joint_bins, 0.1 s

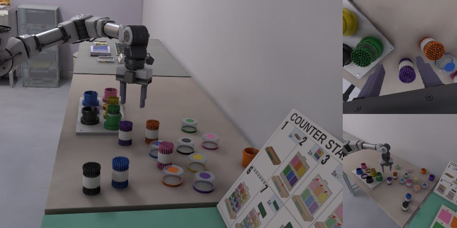R joints -27 105 83 104 74 93 52, 671 -219 128, 0 0 -100, 77 -64 0, 59. Torso joints 545. Base. Camera 327 -1337 544, 37 86 -36, 93 -37 8

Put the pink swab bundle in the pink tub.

141 128 131 116 129 128 127 138 128 128 128 128
